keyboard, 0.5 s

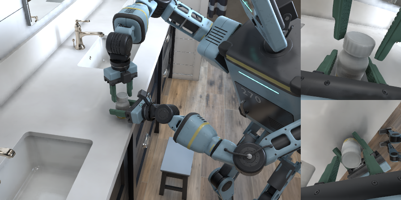R -91 652 967, 1 100 0, 81 -1 59, 55. L -109 710 976, -88 19 44, 45 0 89, 61. Camera 748, 1 57 82, 100 -2 0

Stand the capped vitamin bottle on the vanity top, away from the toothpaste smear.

R> z21 L> f1 w1 z29
